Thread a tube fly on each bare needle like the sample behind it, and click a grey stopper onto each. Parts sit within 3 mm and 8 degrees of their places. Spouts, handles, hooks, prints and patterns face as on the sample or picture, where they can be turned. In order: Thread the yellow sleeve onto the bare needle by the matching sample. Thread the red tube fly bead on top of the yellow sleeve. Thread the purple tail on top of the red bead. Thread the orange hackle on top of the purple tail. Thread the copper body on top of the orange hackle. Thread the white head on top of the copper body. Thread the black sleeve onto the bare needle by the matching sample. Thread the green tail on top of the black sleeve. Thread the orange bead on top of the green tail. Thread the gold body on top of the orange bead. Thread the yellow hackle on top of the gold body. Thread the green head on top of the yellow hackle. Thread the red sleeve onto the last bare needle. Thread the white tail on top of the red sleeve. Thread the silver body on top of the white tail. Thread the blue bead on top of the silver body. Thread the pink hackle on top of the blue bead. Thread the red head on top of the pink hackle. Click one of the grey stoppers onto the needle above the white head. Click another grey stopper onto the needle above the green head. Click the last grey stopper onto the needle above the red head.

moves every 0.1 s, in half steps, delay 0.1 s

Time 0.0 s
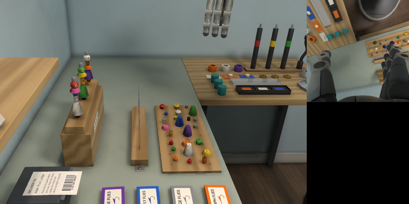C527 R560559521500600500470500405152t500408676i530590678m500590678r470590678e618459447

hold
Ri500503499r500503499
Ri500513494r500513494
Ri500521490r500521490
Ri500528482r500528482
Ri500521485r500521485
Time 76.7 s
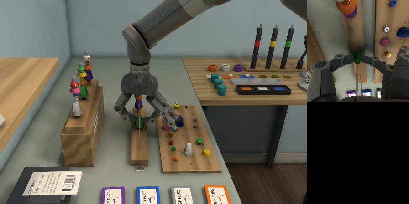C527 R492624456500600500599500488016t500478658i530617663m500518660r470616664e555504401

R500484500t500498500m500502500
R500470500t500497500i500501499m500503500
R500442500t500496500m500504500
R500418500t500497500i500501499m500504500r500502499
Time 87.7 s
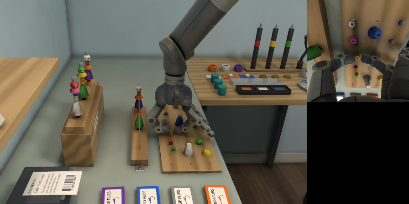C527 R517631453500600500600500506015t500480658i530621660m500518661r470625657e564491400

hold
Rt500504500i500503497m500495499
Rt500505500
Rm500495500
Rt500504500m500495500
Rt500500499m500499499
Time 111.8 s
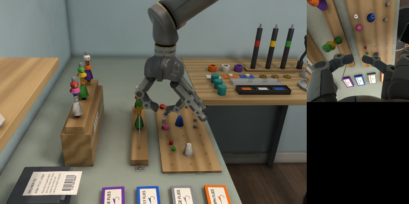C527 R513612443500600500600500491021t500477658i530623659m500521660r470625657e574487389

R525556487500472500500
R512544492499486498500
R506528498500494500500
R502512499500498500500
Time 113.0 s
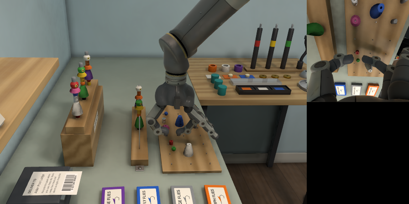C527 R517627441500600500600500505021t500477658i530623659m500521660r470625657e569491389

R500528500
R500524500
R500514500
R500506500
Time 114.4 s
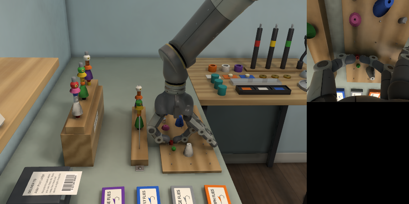C527 R517632441500600500600500505006t500483659i530622660m500512661r470625657e566494390

Rt500501498i500501499m500497497r500497502
R500498500i500499501r500493506
R500492500t500502499i500497502m500497499r500493506
R500478500i500497502r500494505
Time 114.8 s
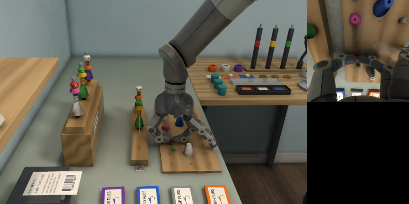C527 R517632441500600500600500505005t500483657i530620661m500511659r470621660e567493390

R500462500r500493505
R495442497i500495504r500494504
R486422494t500502499i500494505r500495504
R474412489
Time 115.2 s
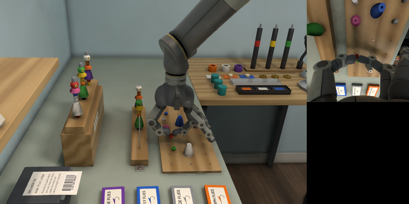C527 R516619440500600500600500506005t500483658i530615665m500511660r470613666e573487389

R462416482i500498501m500497499
R447426476i500502498
R433440469
R432458465i500498501r500501499
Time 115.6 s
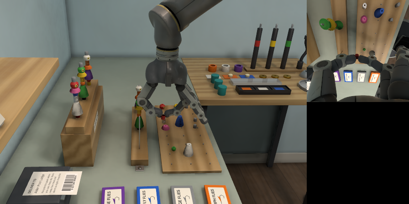C527 R505602435500600500600500505005t500483658i530614666m500511660r470611668e577485387

R437474470
R450486477
R466494485r500499500
R483498492
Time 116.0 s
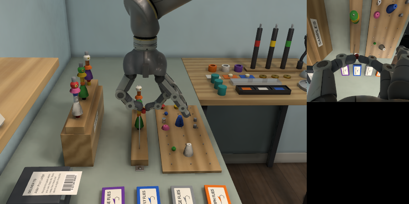C527 R494598430501600500600499505005t500483658i530611667m500511660r470612667e573489386

hold
hold
hold
R502506499
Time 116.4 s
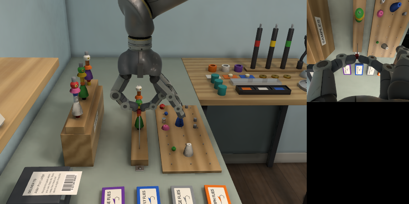C527 R493598429500600500600500505005t500483658i530611668m500511660r470611667e573489386

R503512497
R503514497
R500514500
R498518501
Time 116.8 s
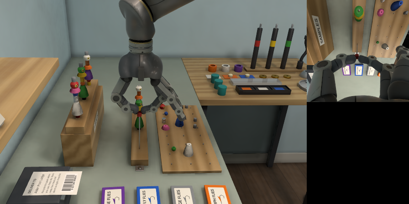C527 R493601429500600500600500506005t500483658i530611668m500511660r470611667e572490386

R500526500
R500542500
R500558500
R500568500
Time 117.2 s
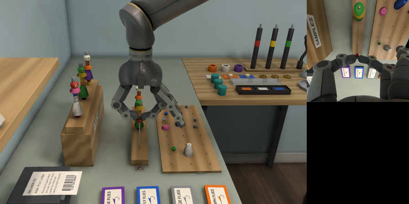C527 R493610429500600500600500506004t500483658i530611668m500511660r470611667e569494385

R500572500
R500566500
R500556500
R501538502
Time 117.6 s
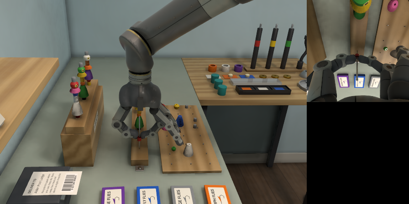C527 R493625429500600500600500506004t500483658i530611668m500511660r470611667e563502384

R502520499
R502508499
hold
hold
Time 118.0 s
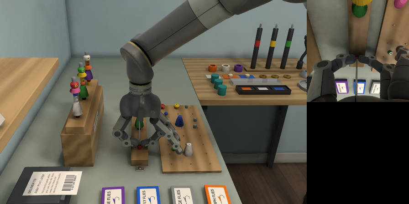C527 R493628429500600500600500506004t500483658i530611668m500511660r470611667e562503384

hold
R500498500t500501500m500498499
R500494500t500501500m500499500
R500486500t500498500m500502500
R500474500t500497500m500503500
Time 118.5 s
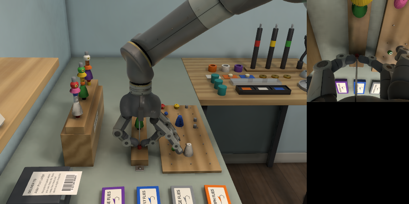C527 R493627429500600500600500505005t500483658i530611668m500511661r470611667e563502384

R500446500t500495500m500505500
R500420500t500491500i500507495m500511500r500507495
R501406502t500494500i500510493r500510493
R502408499i500511492r500510493
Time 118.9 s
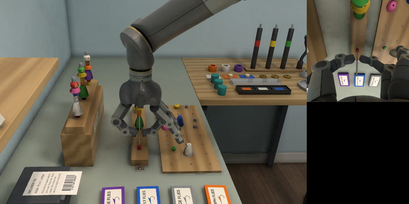C527 R493613429500600500600500506017t500477658i530613666m500518660r470613665e569494385

R513424501i500508494r500508494
R529446500i500504496r500505496
R554480499i500502498r500503497
R573510500i500502498
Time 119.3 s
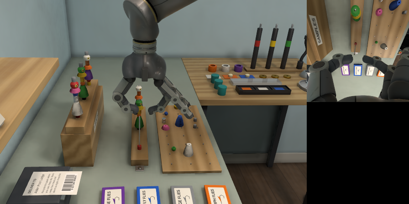C527 R498598429499600500600501505025t500475658i530622659m500523660r470623658e577485385

R583534499i500505496r500501499
R584550501
R579560500i500503497
R573564500
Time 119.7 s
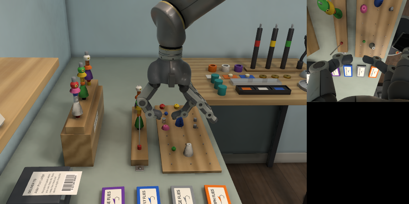C527 R516607429500600500600500505025t500475658i530624657m500523660r470625657e584480384

R561560501
R546552499
R527536501
R513522501
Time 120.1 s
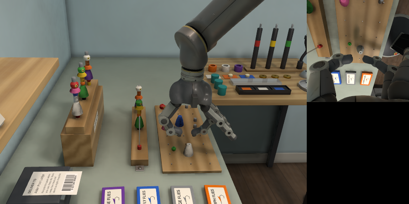C527 R529620429500600500600500506025t500475658i530625657m500523660r470625657e583481384

R504512501
hold
hold
R500498500
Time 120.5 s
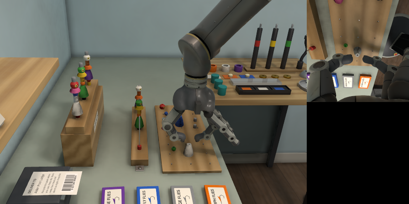C527 R529622429500600500600500505025t500475658i530625657m500523660r470625657e582482384

hold
hold
R501510498
R501520498
R500528500
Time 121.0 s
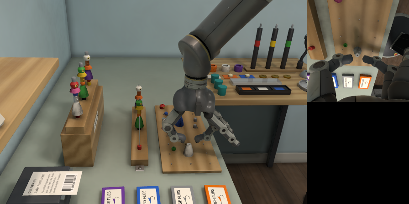C527 R529625428500600500600500506025t500475658i530625657m500523660r470625657e581483383

R500530500
R500528500
R500522500
R500514500
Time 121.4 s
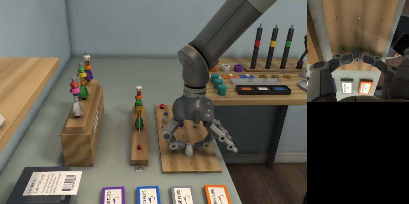C527 R529630428500600500600500505025t500475658i530625657m500523660r470625657e577487384

R500506500
R500502500
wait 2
Rt500505500m500494499
R502500501
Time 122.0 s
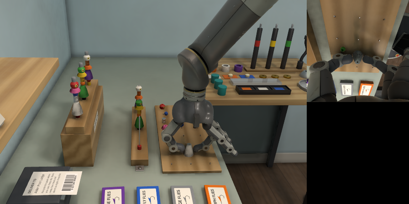C527 R529631428500600500600500505025t500475658i530625657m500523660r470625657e576487384

Rt500505500m500495500
Rt500500501m500495500
Rt500500499i500499501m500498499r500499501
Ri500496504m500499499r500496504
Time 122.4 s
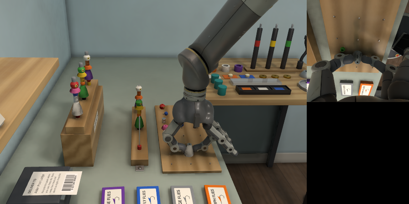C527 R530631428500600500600500505017t500477658i530625657m500517660r470625657e576487384

R500498500i500494505r500494505
R500490500t500502499i500494505m500498499
R496474501i500497502r500498502
R492456500i500497502r500497502
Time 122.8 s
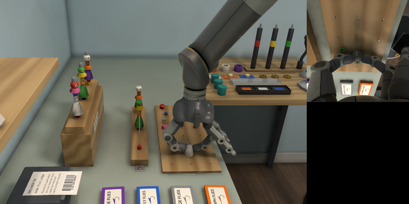C527 R530629428500600500600500505017t500477657i530619662m500518660r470619662e578485384

R479438500i500497502
R461424501t500501500r500498501
R440420503r500499501
R428426502
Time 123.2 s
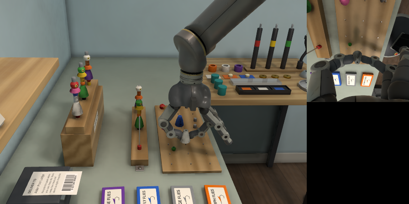C527 R521612428500600500600500505017t500478658i530616664m500518660r470617663e584481384

R418434503
R413442502
R415454501
R423466501
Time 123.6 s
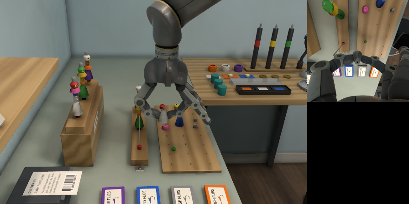C527 R503599429501600500600499506017t500478658i530616664m500518660r470616664e578484385

R440480503
R461494501
R481502499
R494502500
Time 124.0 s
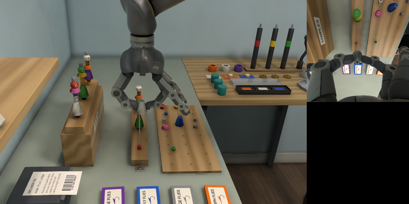C527 R493597429501600500600499505017t500478658i530616664m500518660r470616664e573488386

hold
hold
hold
R502506499
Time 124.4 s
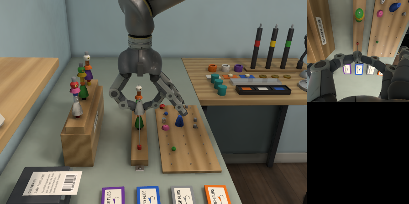C527 R493597429500600500600500506017t500478658i530616664m500518660r470616664e573488386

R501512498
R499516498
R500516500
R501524502
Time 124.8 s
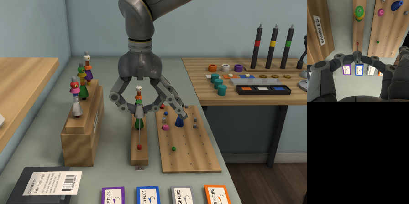C527 R493600429500600500600500505017t500478658i530616664m500518660r470616664e572490386

R500538500
R500558500
R500572500
R500572500
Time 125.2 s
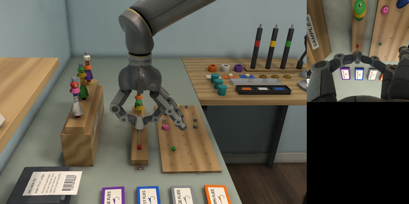C527 R493612429501600500600499506017t500478658i530616664m500518660r470616664e568495385

R500566500
R502548499
R501528502
R501510502
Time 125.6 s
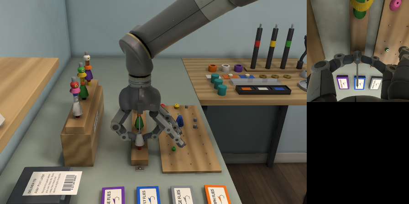C527 R493624429500600500600500505017t500478658i530616664m500518660r470616664e564501385

R502502499
hold
R500500500
hold
R500498500t500501500m500499500
R500494500t500499500m500501500
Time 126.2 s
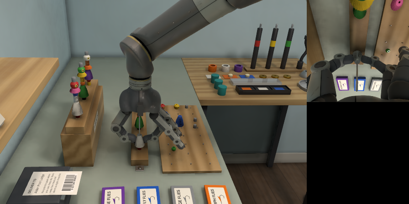C527 R493624429500600500600500505017t500478658i530616664m500518660r470616664e564501385

R500486500t500498500m500502500
R500472500t500496500m500504500
R501450502
R504434505t500498500i500503498m500503500r500503498
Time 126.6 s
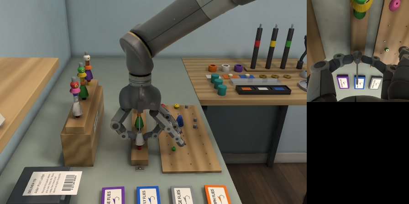C527 R493619429500600500600500506022t500475658i530616664m500520660r470616664e566497385

R511432524500498500500i500506496m500502500r500506495
R520440546500494500500i500507495r500506495
R528454569500486500500t500501500i500505496r500505496
R534466584499478498500i500503497r500505496
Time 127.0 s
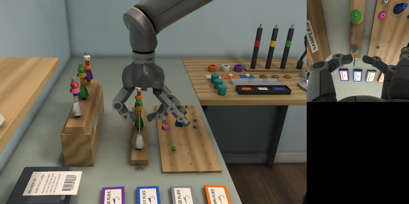C527 R496605436499600500600501509025t500474658i530622659m500523660r470620661e571488391

R539480591499474498500
R538492589500470500500
R537508587500468500500i500504497r500502498
R535524586500470500500
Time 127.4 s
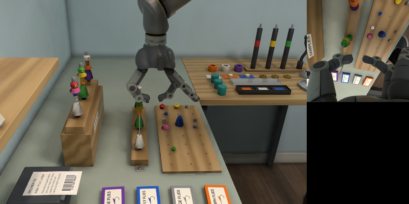C527 R506602458500600500594500534024t500475658i530622660m500523660r470623659e571483404

R532546576502470499500i500504497
R526562563502472499500i500501499
R518570541500480500500
R510566522500488500500
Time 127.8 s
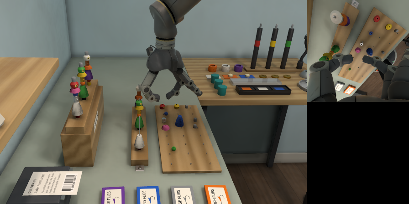C527 R511615472500600499585500552024t500475658i530624658m500523660r470623659e565486415

R505548511502494499500i500502498
R501530504
R499514498501500502500
hold
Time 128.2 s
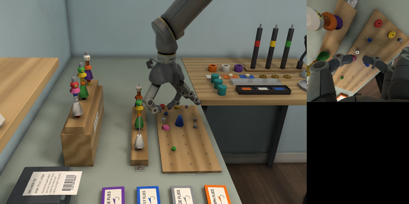C527 R512623473500600500584500555024t500475658i530623659m500523660r470623659e562490416

hold
hold
R501512502i500502498m500499500r500502498
R501526502t500503499i500501499m500494498r500501499
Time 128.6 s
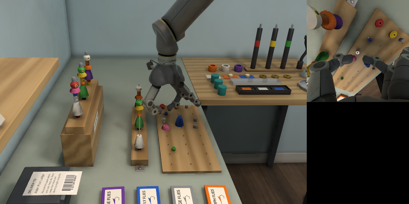C527 R512624473500600500584500555024t500475658i530623659m500523660r470623659e562490417

R501532502t500502500i500502498m500498500r500502498
R500530500t500505498i500501499m500493497r500501499
R499522498t500501501i500503497m500501501r500503497
R500512500r500504496
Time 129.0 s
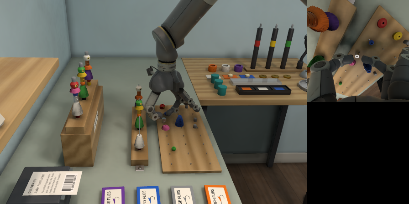C527 R512630473500600500584500555017t500478657i530622660m500518659r470622660e559494418

Rt500499501i500504496r500504496
Rr500504496
Rm500501500
Ri500505496r500503497
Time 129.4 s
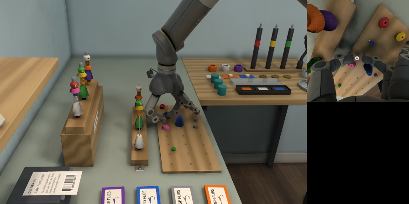C527 R512631473500600500584500554020t500477658i530622660m500520660r470622660e559494418

Rt500505500i500503497m500496500
R499500498m500495500
Rt500505500m500495500
Rt500504500m500495500
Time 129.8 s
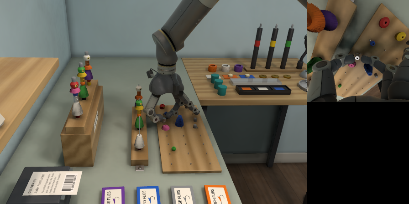C527 R512631473500600500584500554012t500481658i530624657m500516660r470621661e559494418

Rt500503500m500495500
Rt500503500m500495500
Rt500499499m500499499
Rt500500499i500496503m500497498r500502498
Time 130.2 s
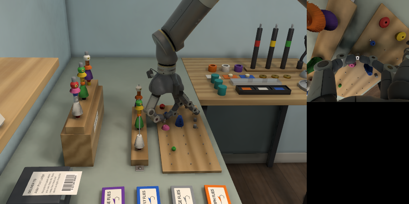C527 R512630473500600500584500554007t500483658i530624657m500513661r470621661e559494418

R500500500i500493506r500499500
R500494500t500502499i500493506m500497499r500498501
R500482500i500494505r500499501
R499464498i500493505m500498499r500501499
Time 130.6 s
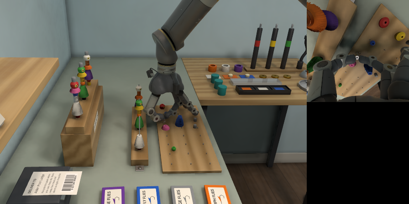C527 R512629473500600500584500555006t500483658i530618663m500512660r470615666e560493417

R498446492i500494505
R491428477i500495503m500497499r500501499
R483416461t500502499i500497502r500498501
R475420443i500499500r500496503
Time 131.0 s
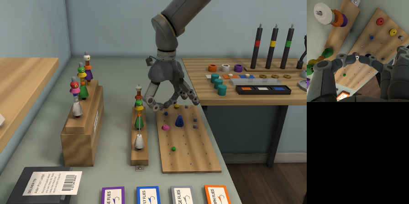C527 R510613468499600500584501554006t500483658i530611668m500512660r470616664e567485412

R469430430i500499500
R462446419r500496503
R461458414e517498451
R460468410r500499501
